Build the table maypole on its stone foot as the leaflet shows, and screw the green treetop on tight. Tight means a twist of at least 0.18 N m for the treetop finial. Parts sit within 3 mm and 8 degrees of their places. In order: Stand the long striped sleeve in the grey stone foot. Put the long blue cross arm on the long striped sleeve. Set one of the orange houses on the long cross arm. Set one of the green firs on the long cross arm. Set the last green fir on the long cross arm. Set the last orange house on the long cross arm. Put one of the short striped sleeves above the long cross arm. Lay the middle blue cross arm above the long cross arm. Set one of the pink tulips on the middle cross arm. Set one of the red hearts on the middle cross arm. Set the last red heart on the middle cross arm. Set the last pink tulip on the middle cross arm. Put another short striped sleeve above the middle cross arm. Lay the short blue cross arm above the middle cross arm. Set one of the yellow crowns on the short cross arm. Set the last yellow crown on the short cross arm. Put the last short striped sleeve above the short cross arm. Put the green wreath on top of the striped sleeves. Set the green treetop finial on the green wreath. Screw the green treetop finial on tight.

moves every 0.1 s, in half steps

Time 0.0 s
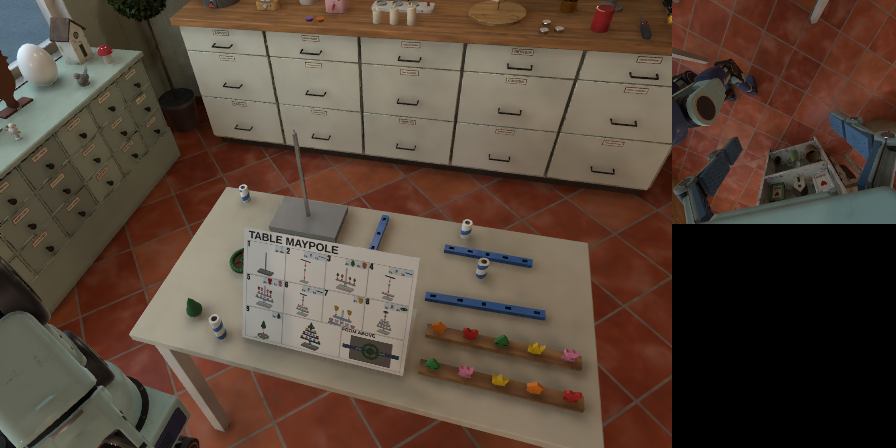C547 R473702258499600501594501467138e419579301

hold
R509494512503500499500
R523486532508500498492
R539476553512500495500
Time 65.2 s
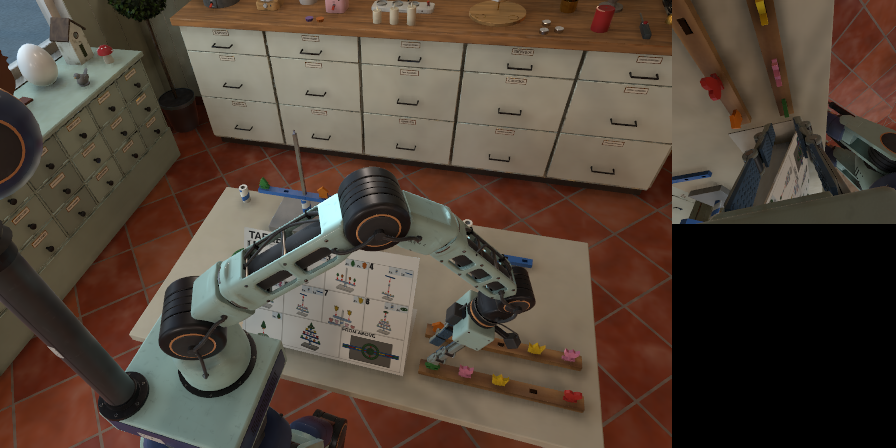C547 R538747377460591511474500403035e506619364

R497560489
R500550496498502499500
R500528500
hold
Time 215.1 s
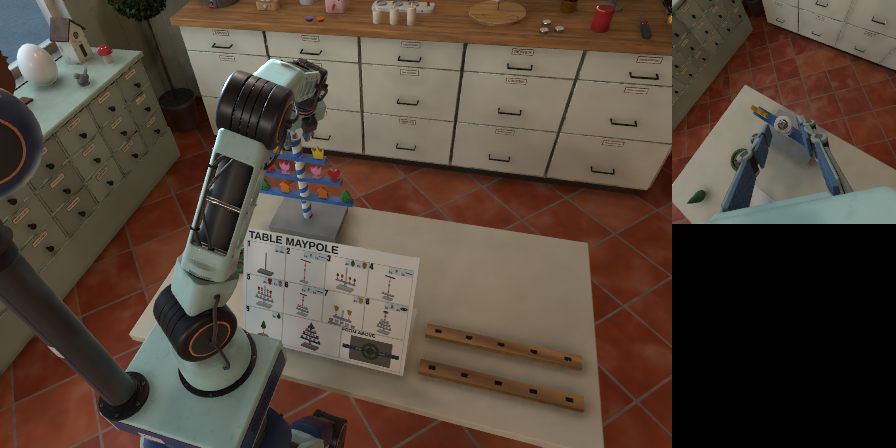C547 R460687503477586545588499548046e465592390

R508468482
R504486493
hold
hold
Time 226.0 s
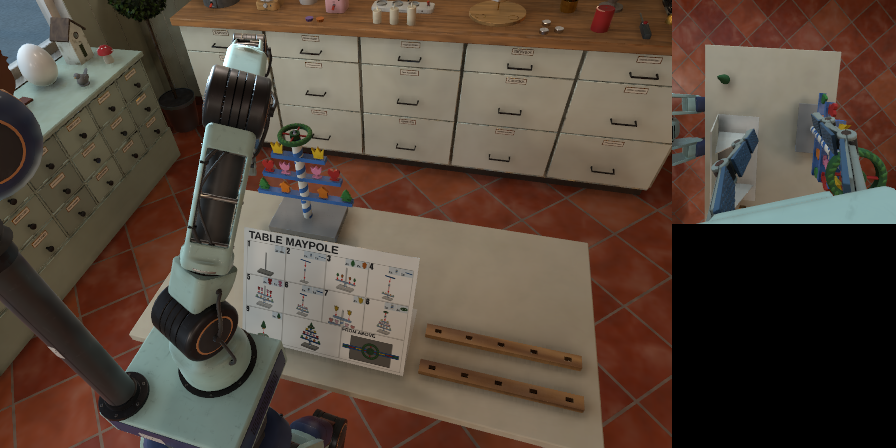C547 R432685480482598499493500600089e457592397

R443560439500474496488
R443562439500474496500
R447562441501474494488
R447562441501474494500
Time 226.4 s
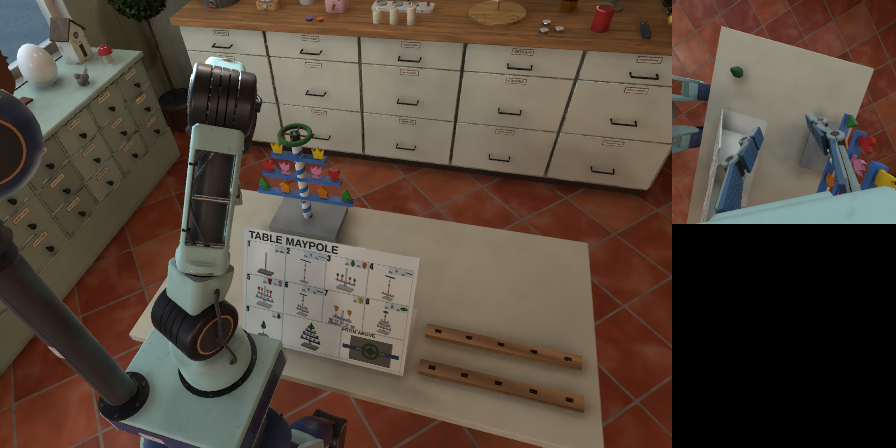C547 R420698467487599496474500596072e453589394

R448562439500476496491
R447564436500476496500
R449564437503474495500
R449564437503474495500
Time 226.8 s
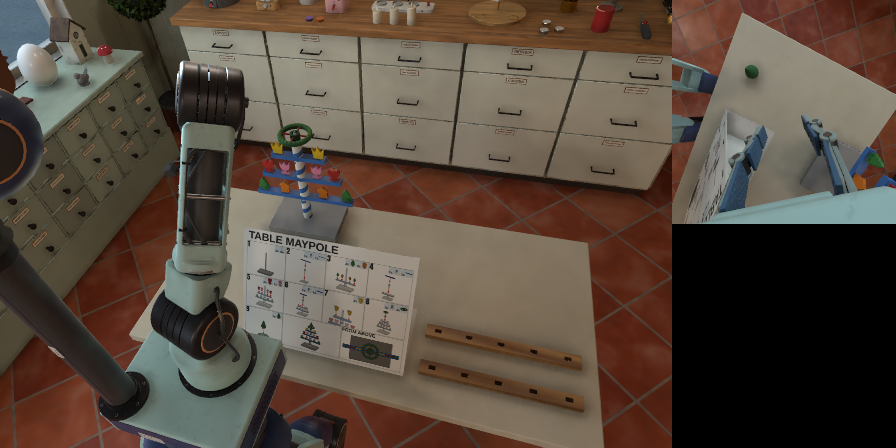C547 R410711455492600495458501591063e448589396

R452562439502476497500
R451564437502476497500
R451564437502474497500
R450564436505474496500
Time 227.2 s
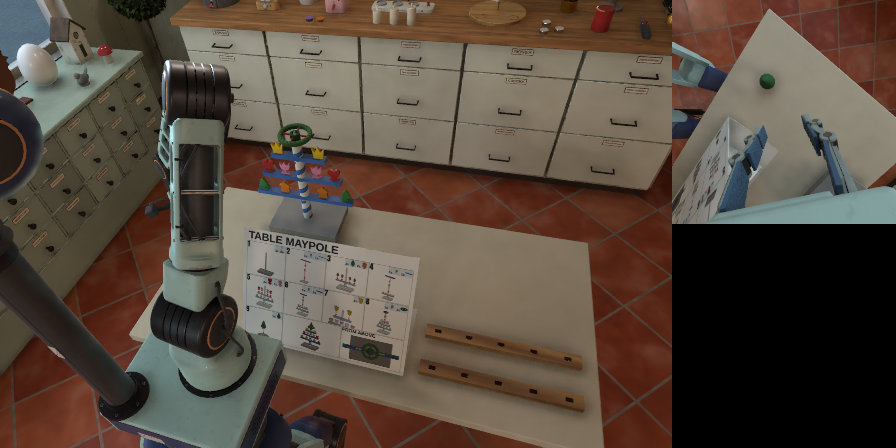C547 R398726439496600496439501580063e442590401

R450564438505474496500
R451562437504476498500
R458556445504478498500
R466544455502482497500
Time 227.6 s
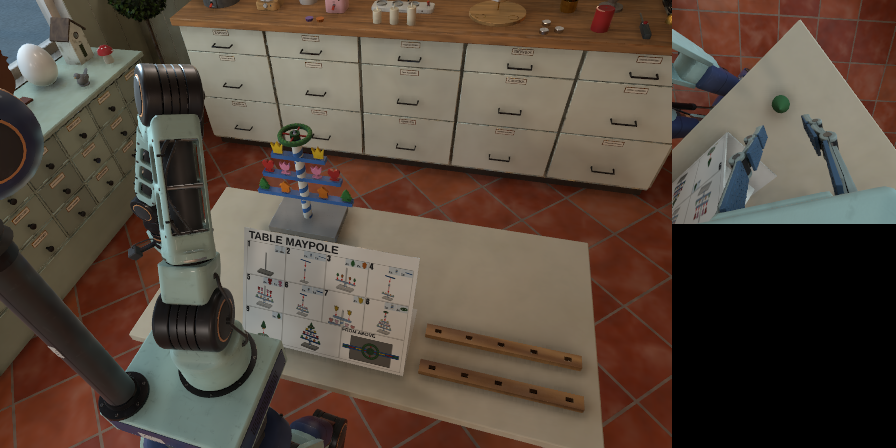C547 R388740426500600499426500567063e427594407

R478526473501490498500
R493510489
hold
hold
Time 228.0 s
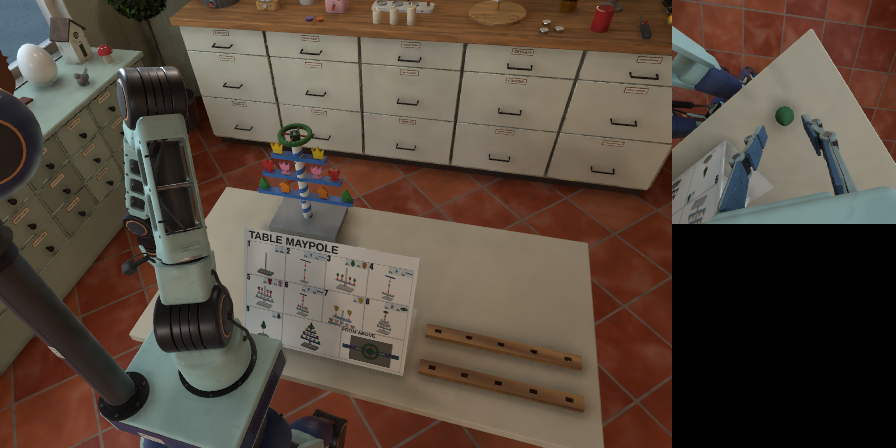C547 R385744422501600499423501564063e422595409

hold
R499516502
R499532502
R499542502
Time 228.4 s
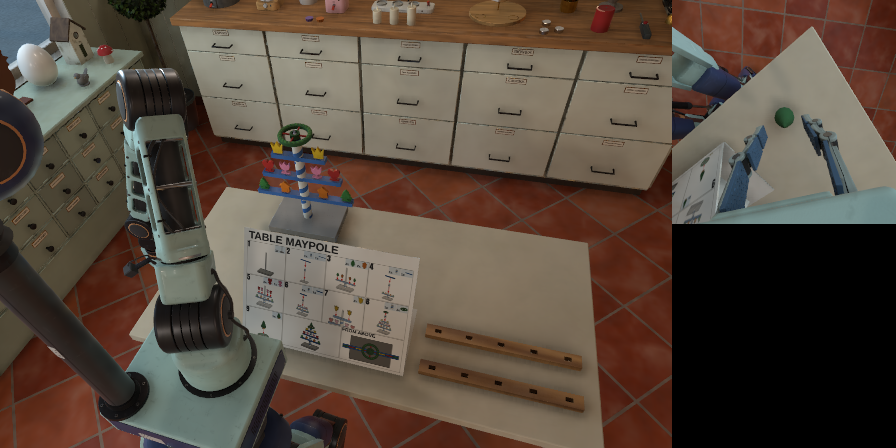C547 R385747423501600499423501564063e420597411

R500544500
R500544500
R499542502
R499538502500498500500
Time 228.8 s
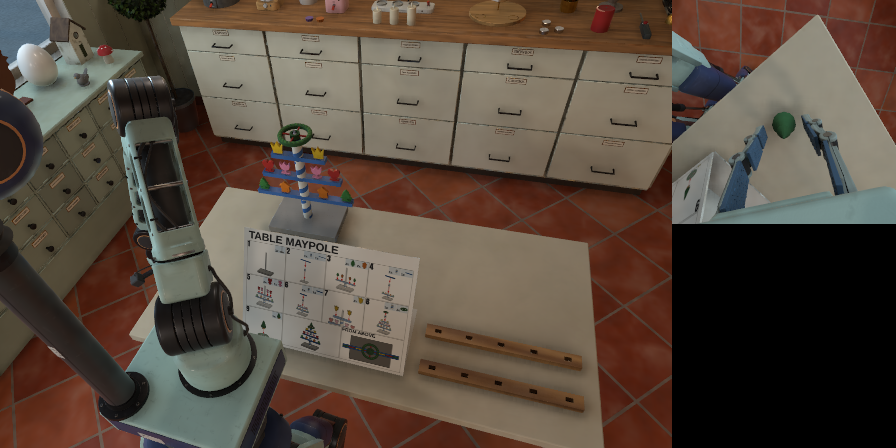C547 R385757423500600499423501564063e412603416

R502534501
R502518501
hold
R500500500
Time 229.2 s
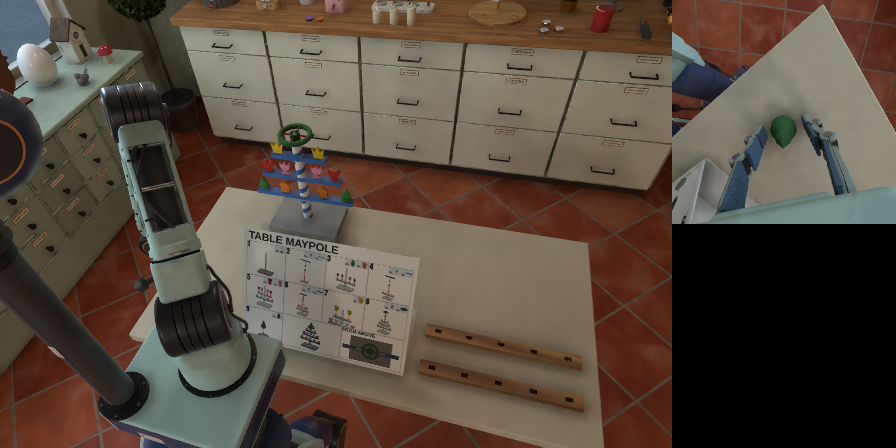C547 R385761423500600499422501563063e407606418

hold
hold
R500498500500500500460
R500498500500500500460
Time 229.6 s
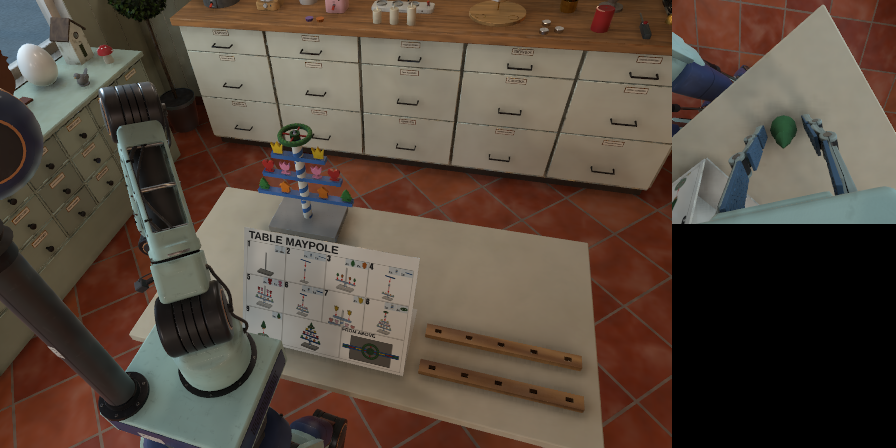C547 R385761423500600499422501563063e407606418

R500500500500500500460
R500500500500500500460
R500500500500500500460
R500500500500500500490
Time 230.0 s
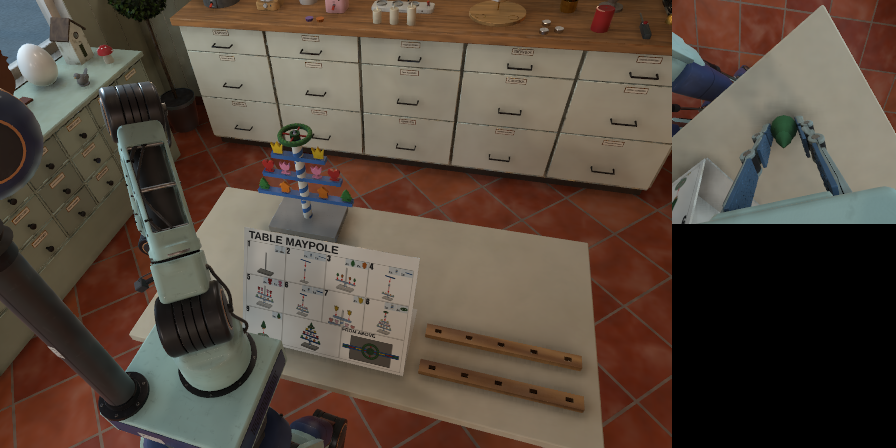C547 R385761423500600499422501563040e407606417

R500496500500500500490
R502478501500500500490
R504458505
R517438519
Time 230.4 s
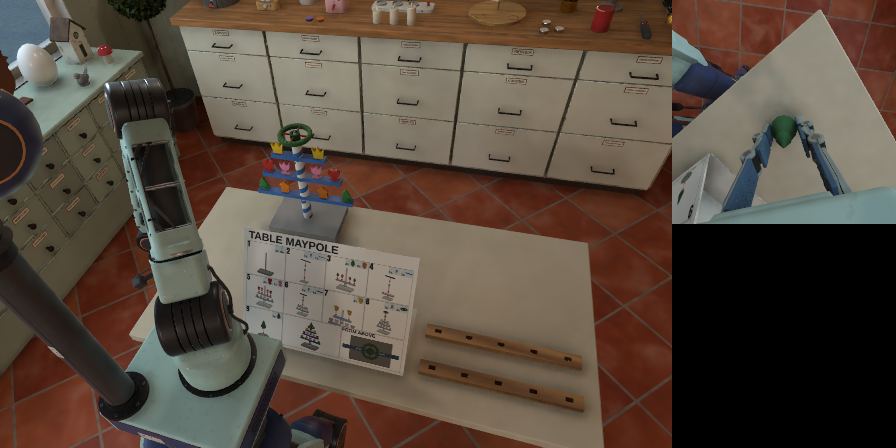C547 R385757423501600499422501563040e412603416

R531426534
R543424546499498502500
R549426554
R550430557500498500500
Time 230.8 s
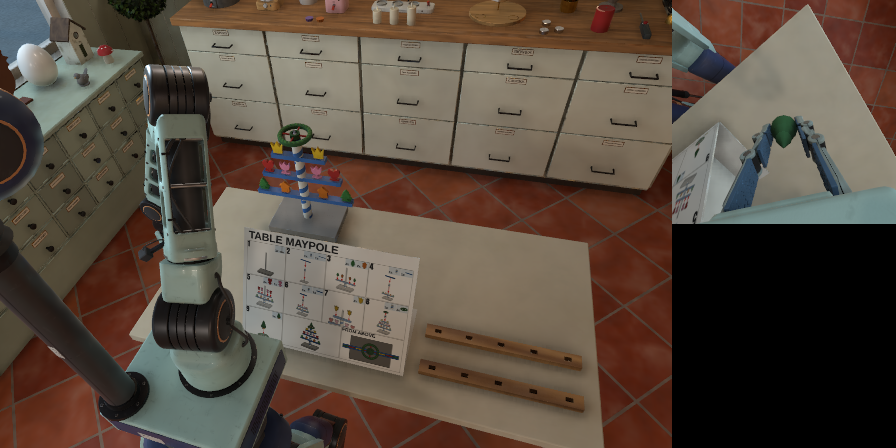C547 R394740432500600500422500562040e433595409

R552430558500496500500
R552430561
R555432560498498499500
R554430562
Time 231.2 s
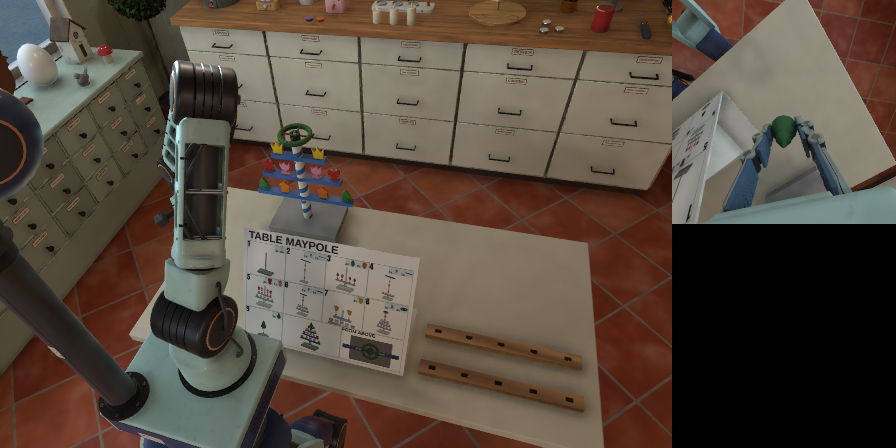C547 R403727444500600500421500561040e446591401

R552432561500498500500
R554432562
R555430560500498500500
R553432559500496500500
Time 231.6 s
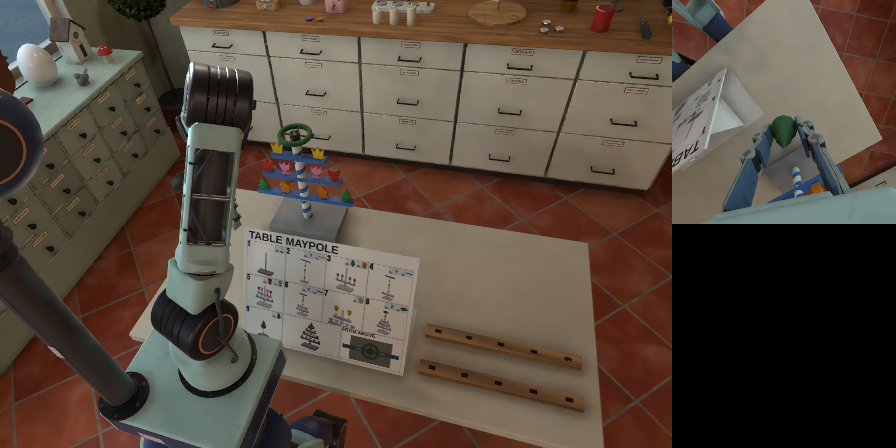C547 R416710458499600499419500559040e452590395

R552432561
R552432561
R554434562500498500500
R556432563
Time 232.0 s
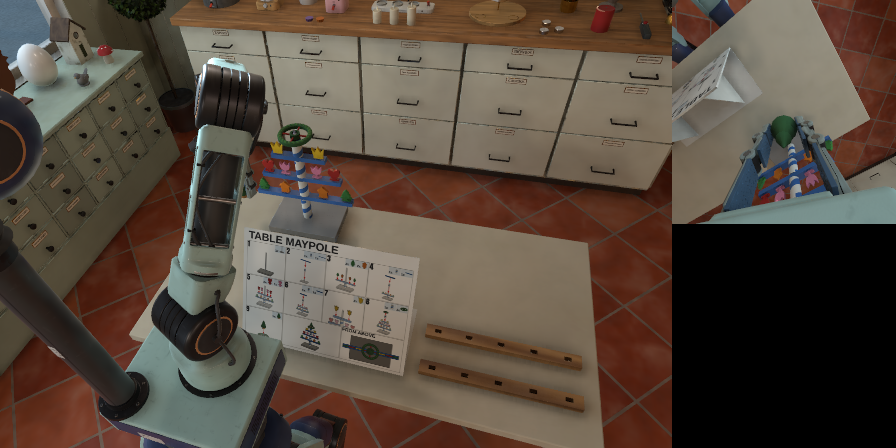C547 R426697469499600499419500558040e457591395

R556434563501498498500
R554436562501498498500
R554440562
R558442567500496500500
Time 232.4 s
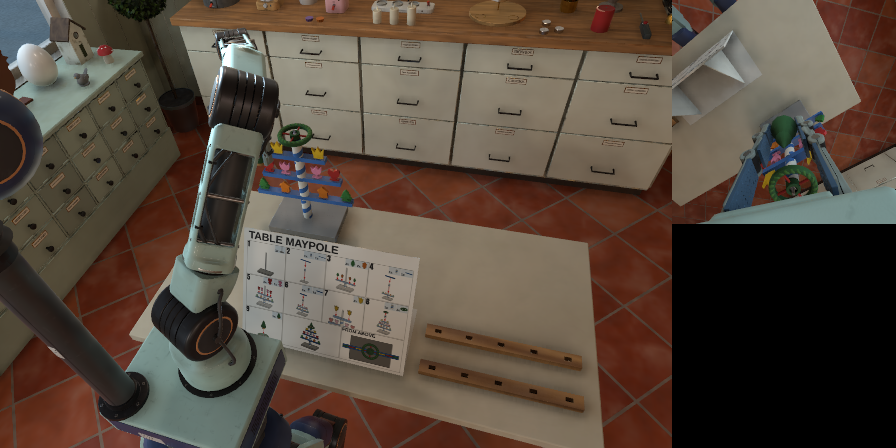C547 R440681484499600499418500557040e460595400

R562450569
R564462572501496498500
R563474574501496498500
R553488564501496498500
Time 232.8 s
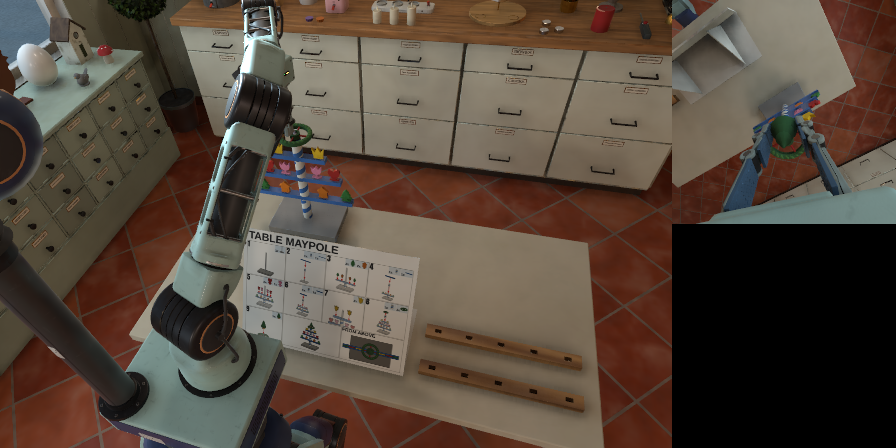C547 R454671500499600499416499554040e461606413

R540496547502496497500
R521498524
R507500509
hold
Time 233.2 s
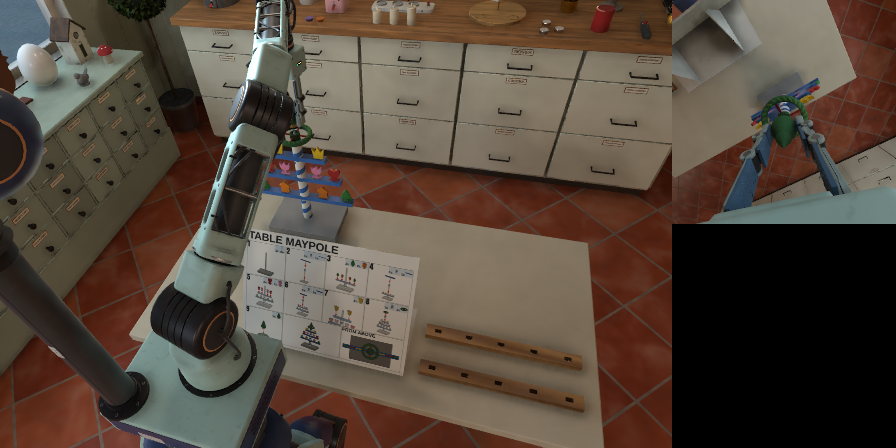C547 R459671506500600499415500552040e460611419

hold
R500510500
R500520500
R499522502
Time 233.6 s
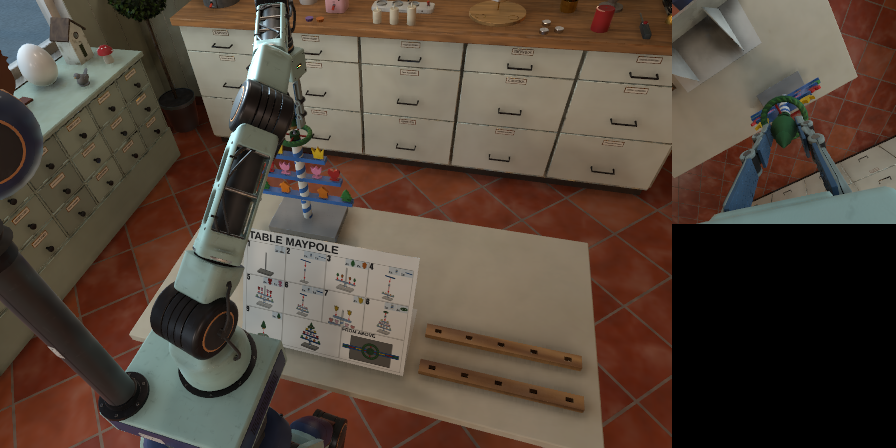C547 R459673506500600500415500552040e461611418

R499518502
R500516500
R500514500
R500508500
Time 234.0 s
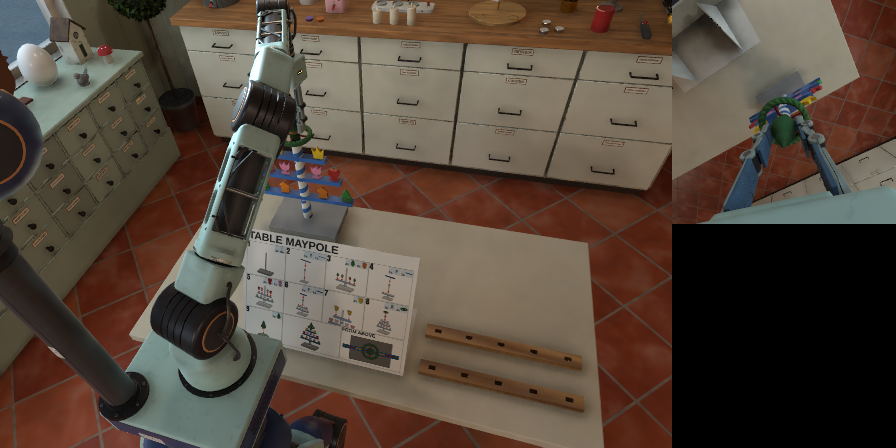C547 R459676506500600499415500552040e462612418

hold
hold
R500504500500544500500e499500502
R500504500500588500500
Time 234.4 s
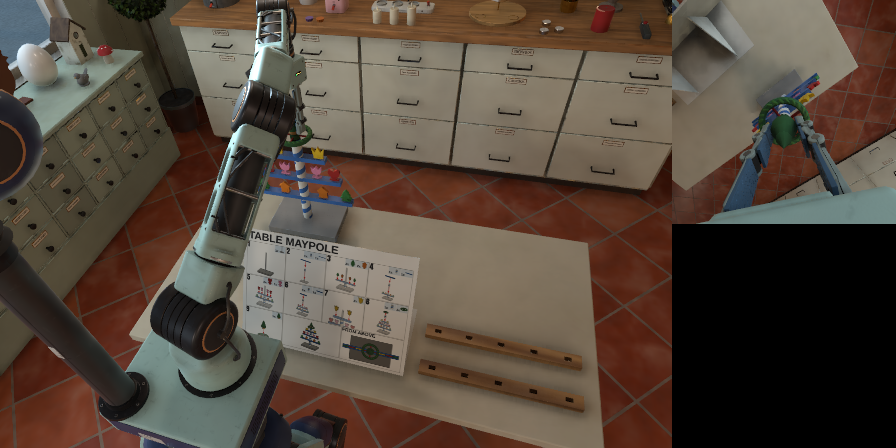C547 R459676506500600499429500570040e461612418

R500504500500604500500
R500504500500604500500
R499504502500604500500
R499504502500604500500
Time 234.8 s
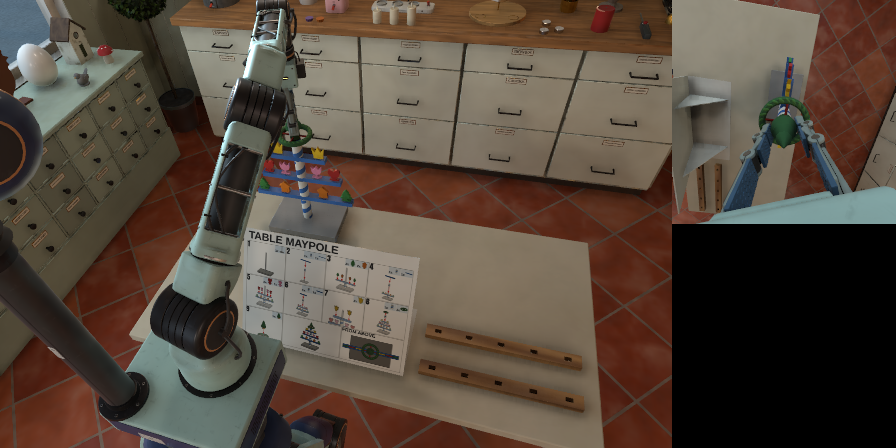C547 R459676506500600499499501600040e458610418

R499504502500606500500
R499504502501604498500
R499504502501604498500
R501504503500606500500e489498503
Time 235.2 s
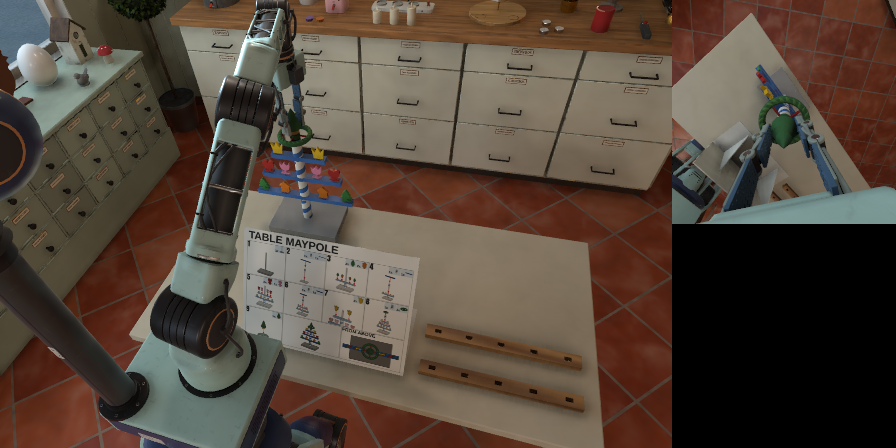C547 R459677505500600499569501572040e455608418

R501504503501608498500
R501504503501606498500
R501504503501604498500
R501504503501604498500
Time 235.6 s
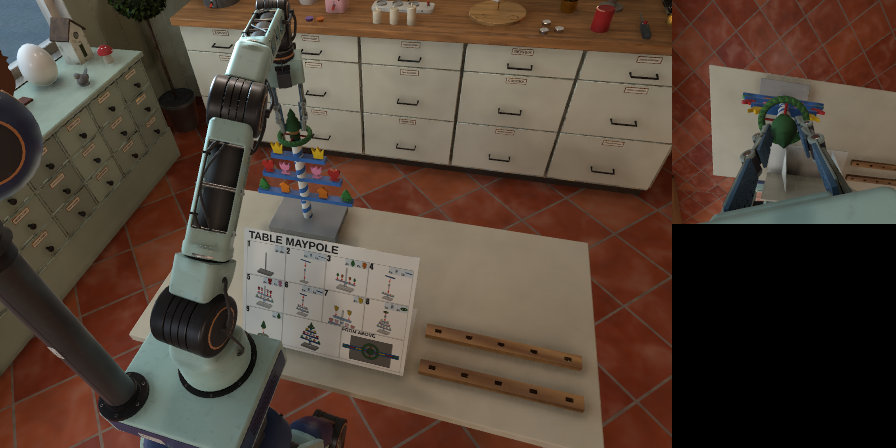C547 R459677505500600499600500502040e452607419

R501504503501606498500
R501502503501604498500
R502502504501606498500
R502502504501606498500
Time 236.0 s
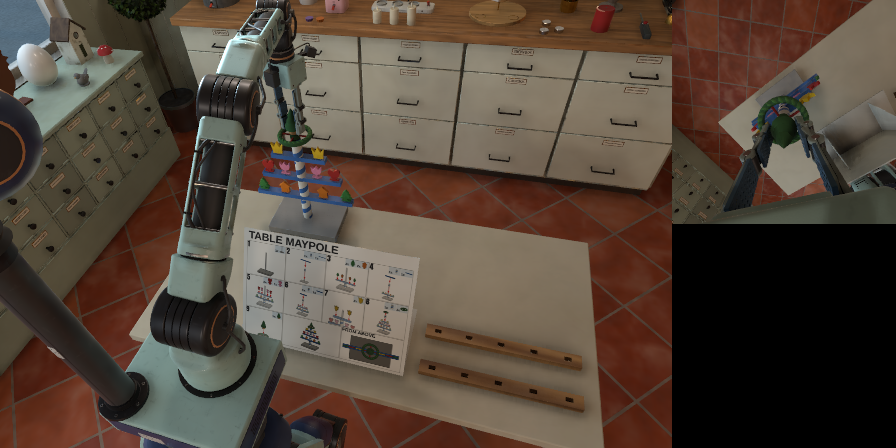C547 R459677505500600499572499430040e448607419

R502502504501608498500e489500503
R503502502499604497500
R503502502499604497500
R503502502499606497500
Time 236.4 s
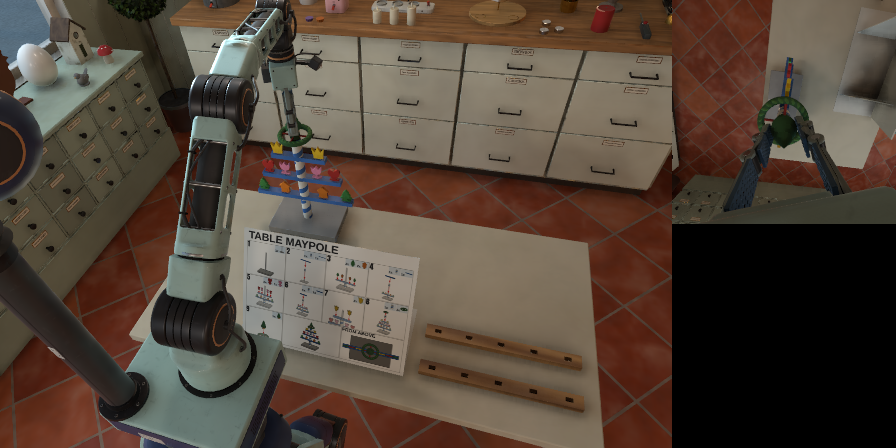C547 R458677506500600499512499401040e445606419

R503502502501608498500
R503502502501606498500
R503502502499604497500
R503502499499604497500
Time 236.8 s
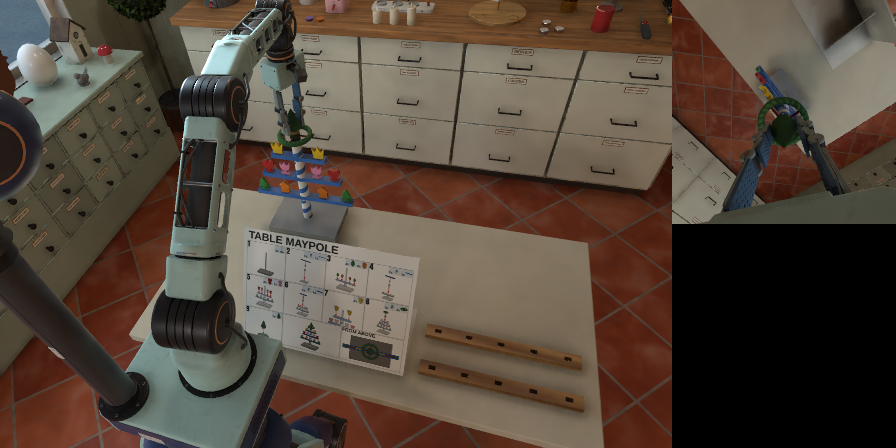C547 R459677506500600499430499428040e442606420

R503502499501606498500
R503502499501598498500
R503502499501560498500
hold
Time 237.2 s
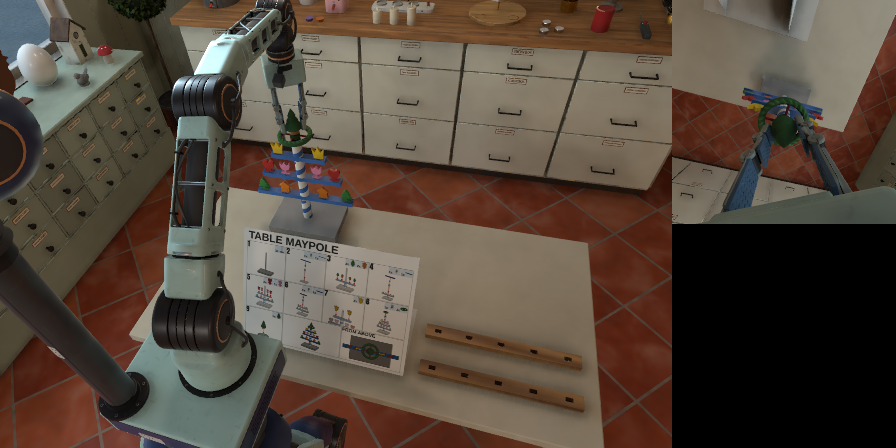C547 R459677506500600499403499476040e439606420

hold
R503502499498500499500
hold
hold
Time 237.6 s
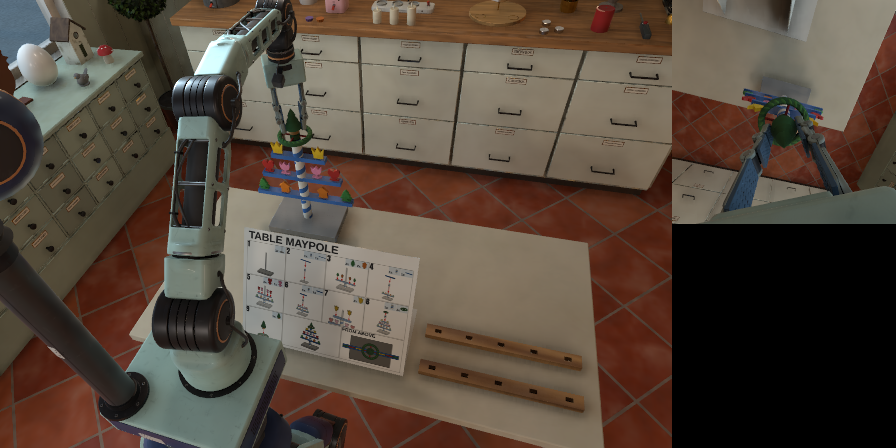C547 R459677506500600499403499478040e439606421

R503502499501500498512
hold
hold
R497500501
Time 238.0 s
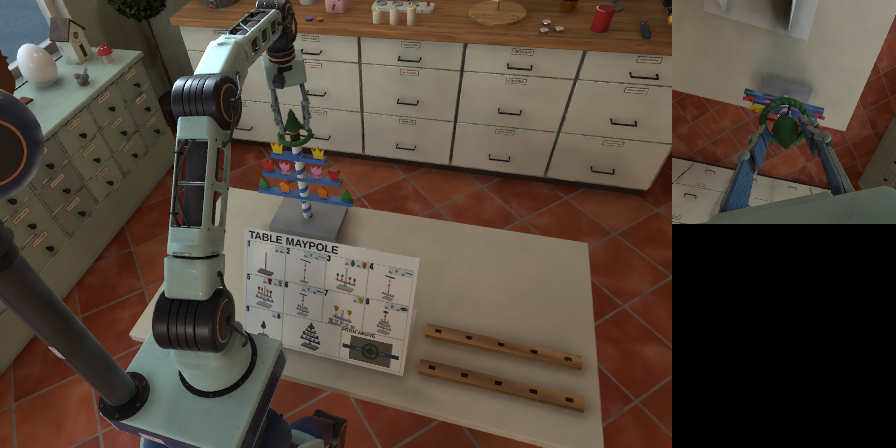C547 R459677506500600499402500478052e439606420

R497500501498492499500
R500500500497454501500
R500500500499414502500
R500500500500394500500
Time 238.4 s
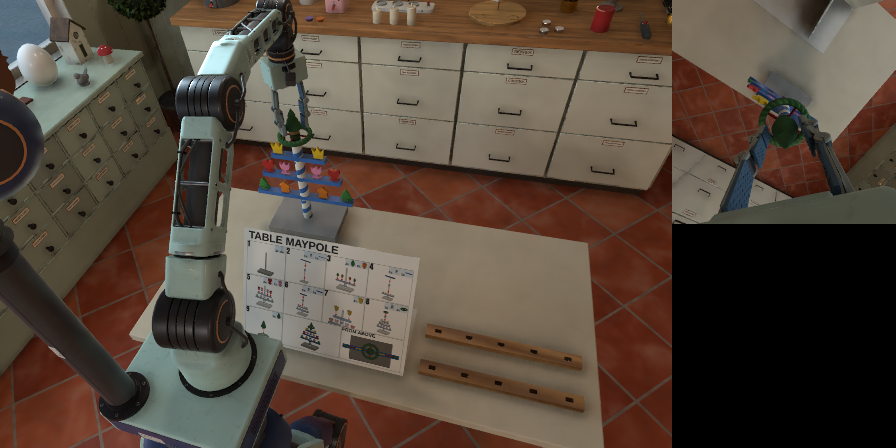C547 R459677506500600498421499439052e440606421

R498498499500390500500e522496494
R500500500499390502500
R502500501499392502500
R500500500500392500500
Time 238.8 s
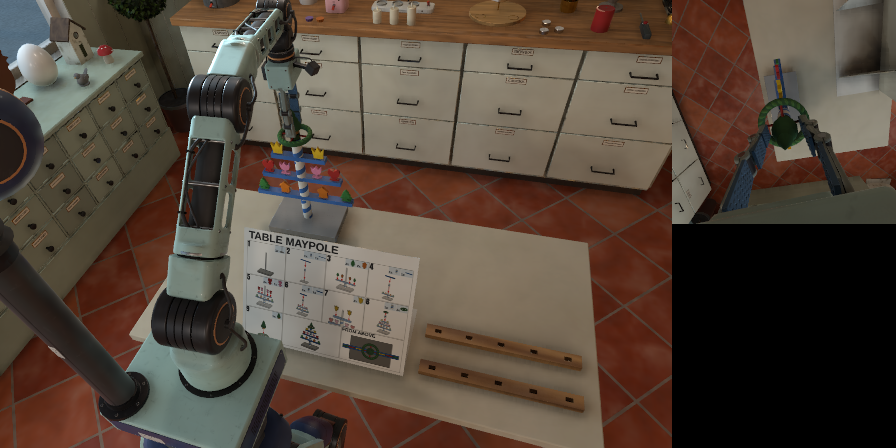C547 R459677506500600498481498402052e444606420

R500500500500390500500
R500500500499392502500
R500500500499394502500
R500500500500392500500
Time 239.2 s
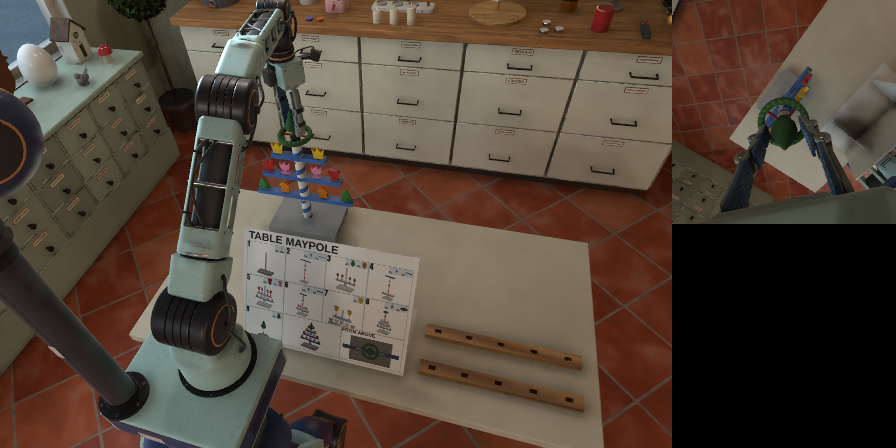C547 R459677506500600499567499426052e447606419

R500500500500390500500
R500500500500390500500
R500500500499392502500
R500498500498390499500
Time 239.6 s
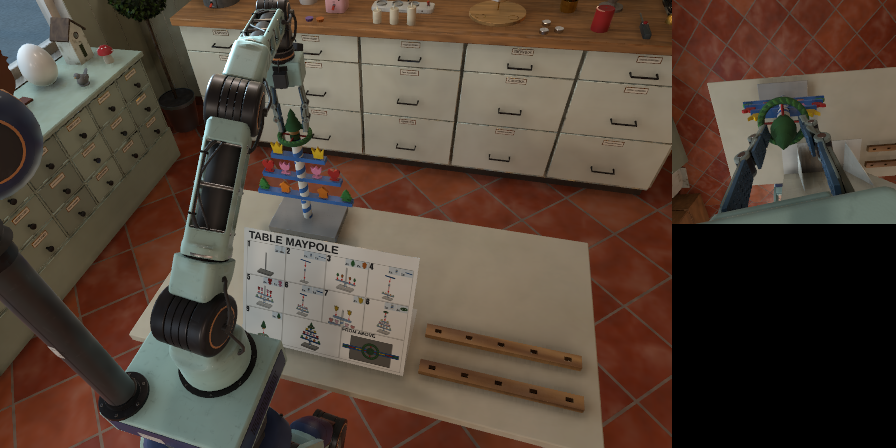C547 R459677506500600499599500489052e451607419

R500500500500392500500
R500502500499394502500e523508500
R502500501499392502500
R502500501500392500500
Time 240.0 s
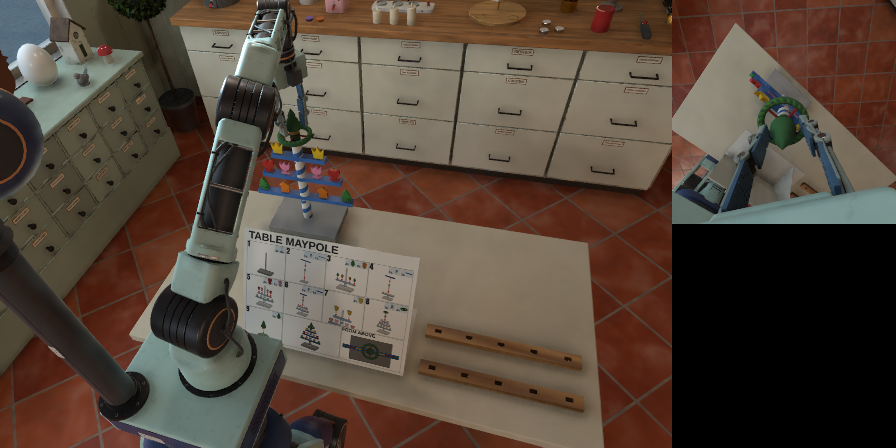C547 R459677506500600499569501573052e455608419

R498500499500390500500
R498500499500390500500
R502500501500394500500
R500500500500390500500
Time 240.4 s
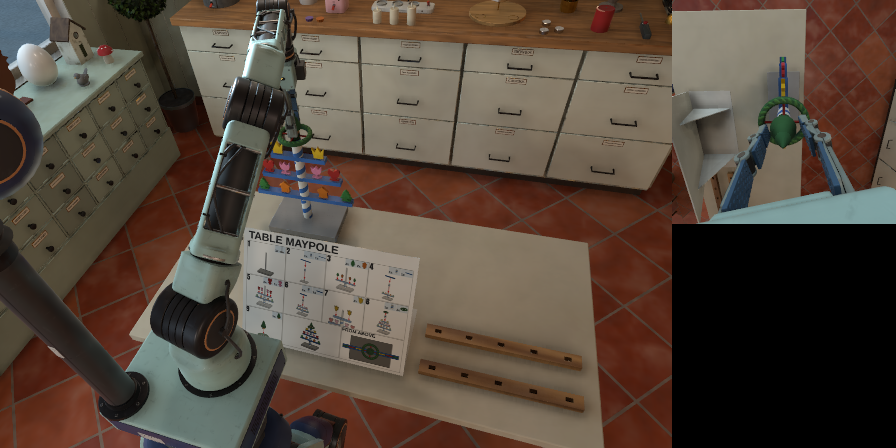C547 R459677506500600499494501600052e458609418

R498500499500390500500
R500500500498390499500
R500500500498390499500e519516504
R500500500499390502500
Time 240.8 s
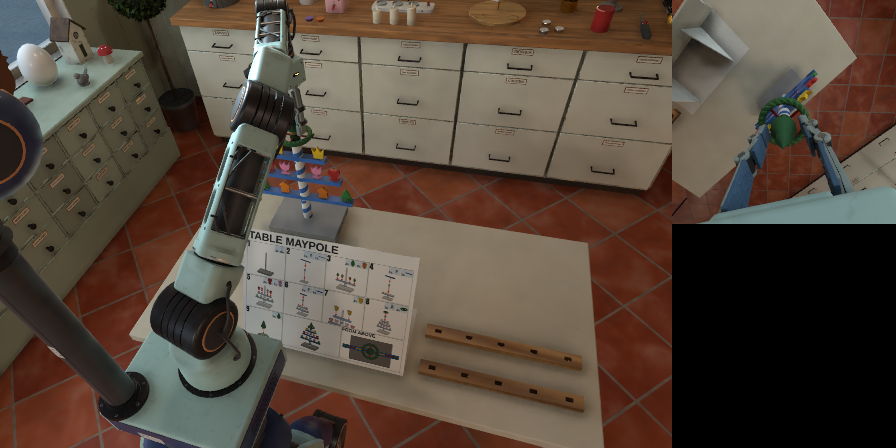C547 R459677506501600499422501563052e461612419

R503500499499398502500
R500500500500436500500
hold
R499500502500498500500
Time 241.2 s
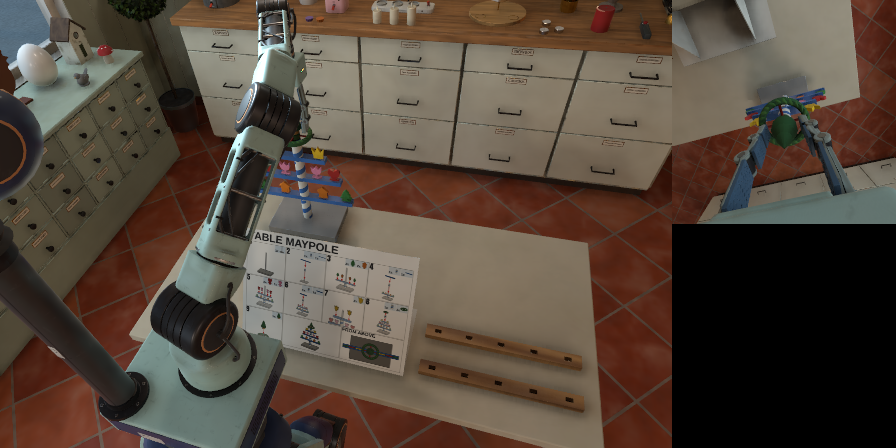C547 R459677506500600499404501529052e463613419

R500500500500500500460
R500500500500500500460
R500498500500500500460
R500500500500500500460
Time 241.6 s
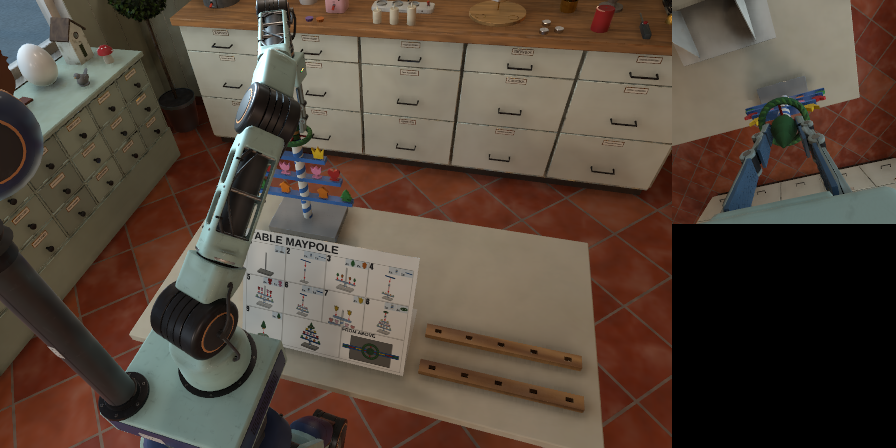C547 R459677506500600499404501529040e463613419

R500500500500500500490
R500500500500500500490
R500500500500508500490
R500500500500546500500
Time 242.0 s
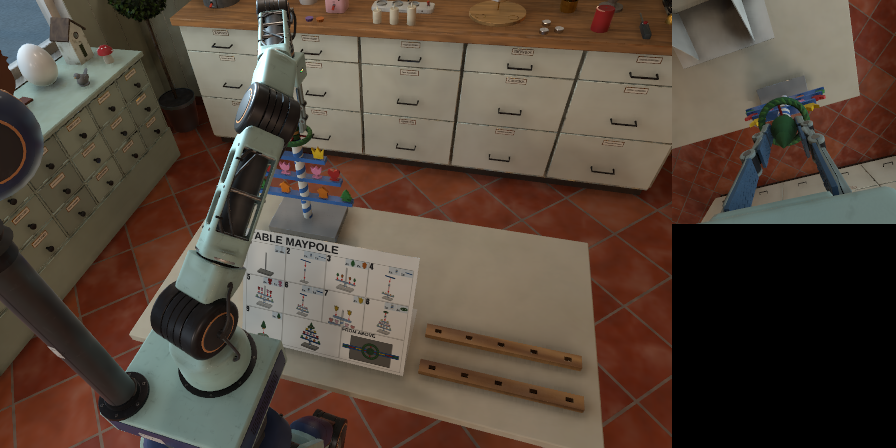C547 R459677506500600499406501535040e463613419

R500500500500586500500
R500500500501606498500
R500500500501608498500
R500500500501610498500
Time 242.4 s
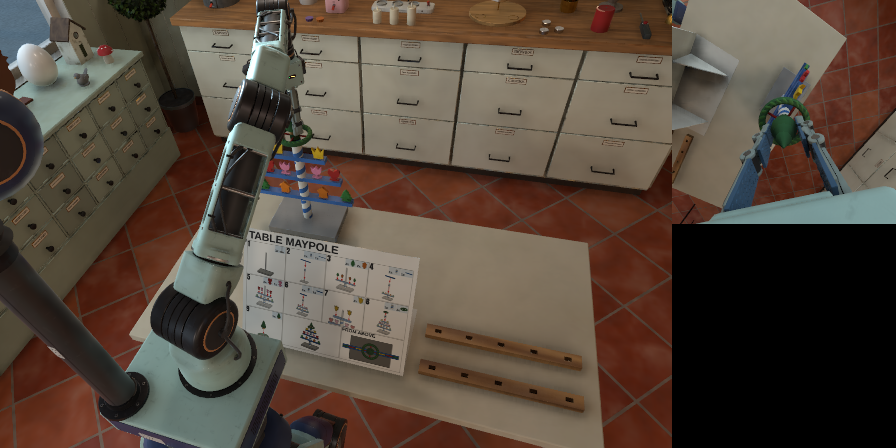C547 R459677506500600499459501591040e460611418

R500500500500608500500
R500500500501608498500
R500500500501608498500
R499500502501610498500e490496501
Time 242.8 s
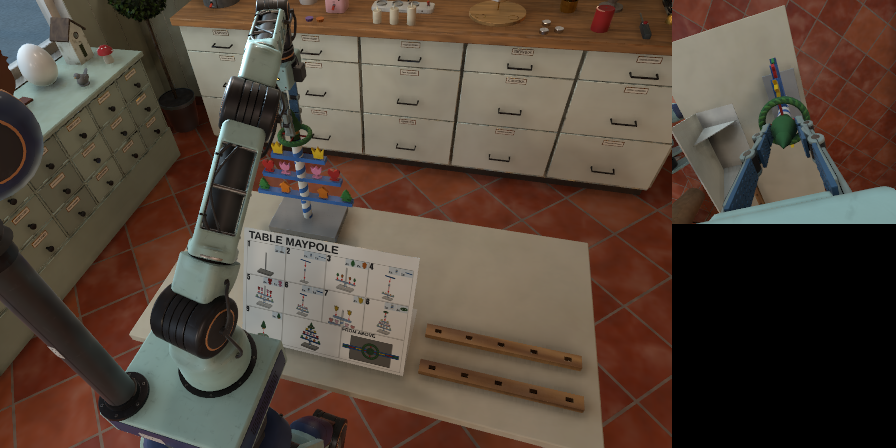C547 R459677506500600499528501596040e456609418

R499500502501610498500
R501500503501608498500
R501500503503608499500
R501500503503610499500
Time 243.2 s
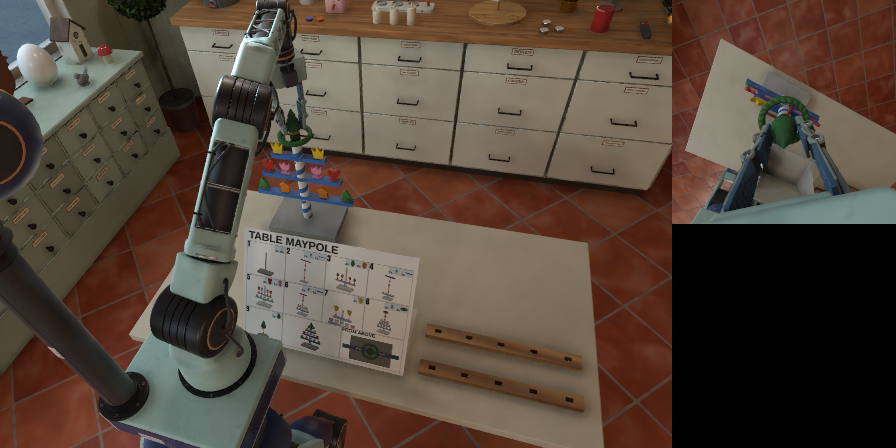C547 R459677505500600498590501544040e454608419

R501500503501608498500
R501500503501608498500
R501500503501610498500
R501500503501608498500
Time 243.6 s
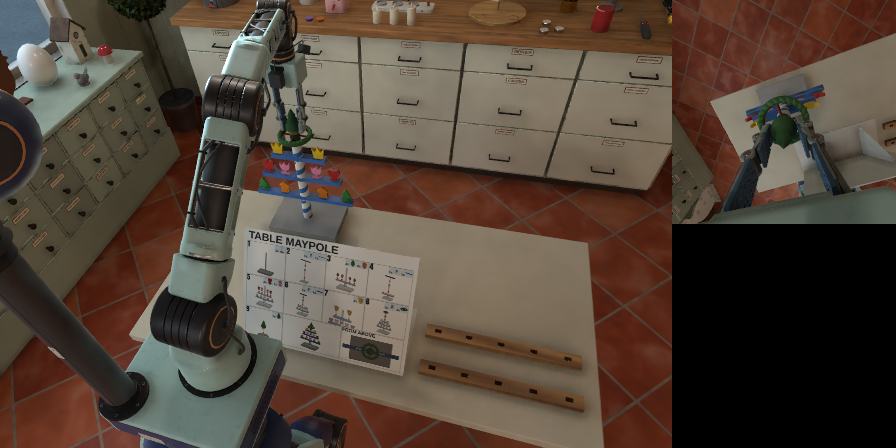C547 R459677505499600498589500454040e450607419

R501500503499610497500
R503500502499608497500
R503500502500608496500
R502500501500608496500
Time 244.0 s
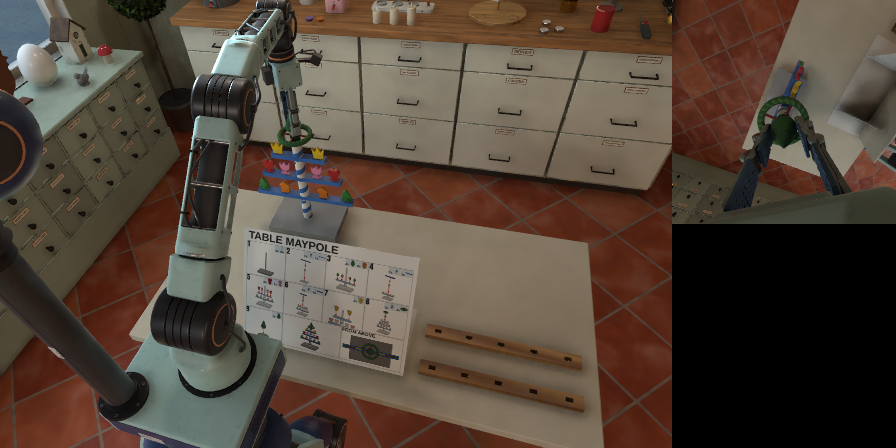C547 R459677506500600499528499404040e446606419

R503500502499612497500
R503500502501610498500
R502500501501610498500e492498502
R502500501499608497500
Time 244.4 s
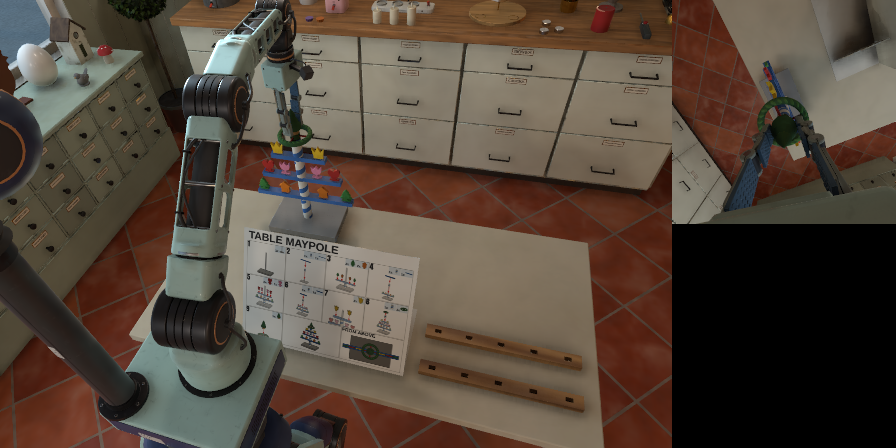C547 R459677506500600499456499410040e443606420

R503500499500608500500
R503500499501608498500
R503500499501600498500
R503500499498564499500
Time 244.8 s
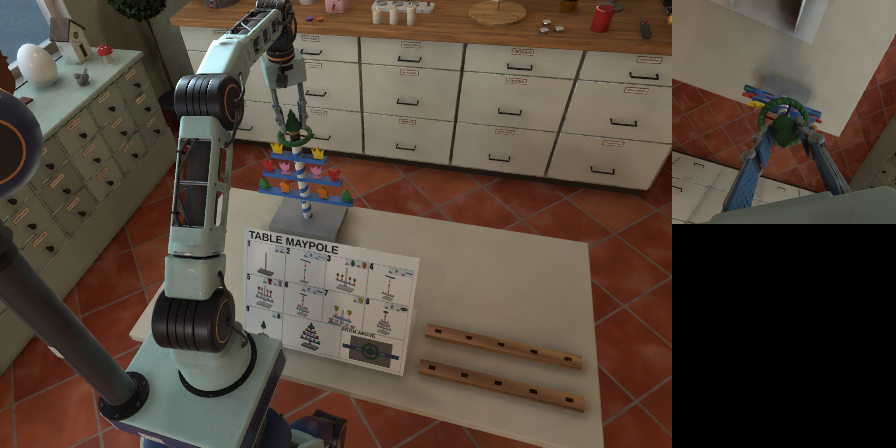C547 R459677506500600499405499468040e440606420

hold
R503500499501504498500
R503500499501500498500
hold
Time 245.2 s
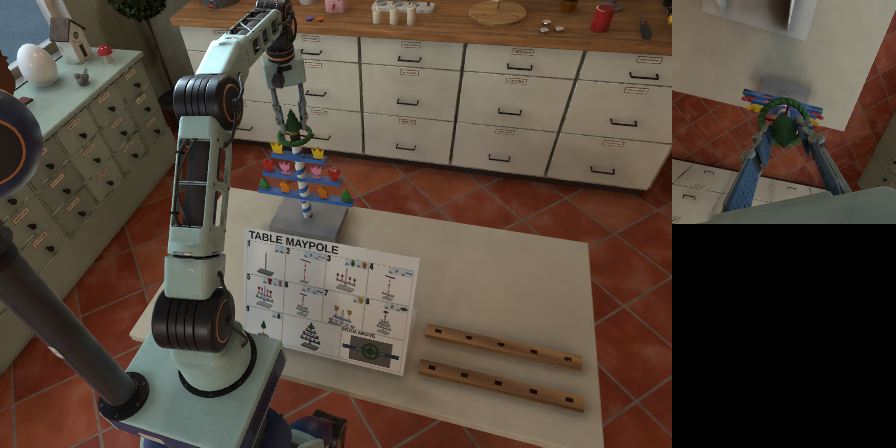C547 R459677506500600499402499478040e439606420

R503500499498498499512
hold
R500500500
R497500501501500498500
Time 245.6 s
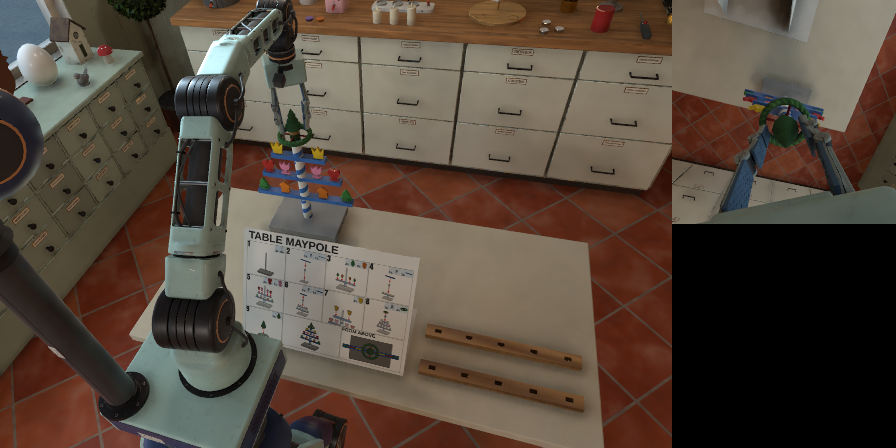C547 R459677506500600498403500478052e440606421

R497500501501492498500
R500500500500454500500
R500500500499414502500
R500500500499394502500
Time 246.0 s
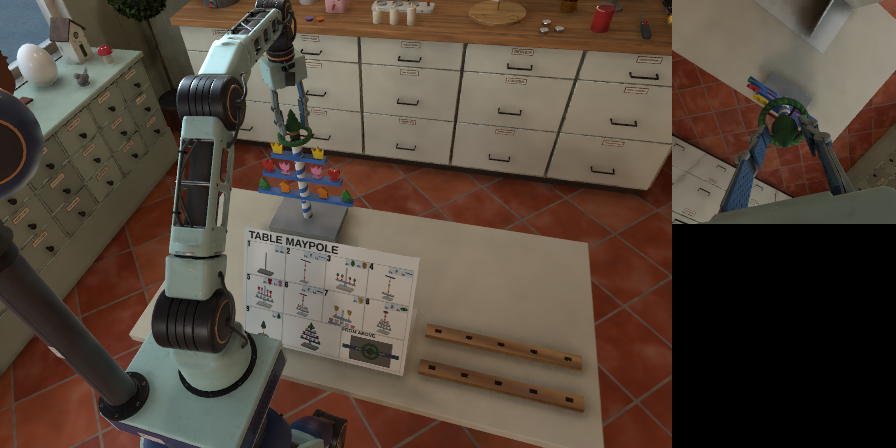C547 R459677506500600498421499438052e441606420

R500502500500392500500
R500500500500392500500
R500500500499390502500
R500500500499390502500
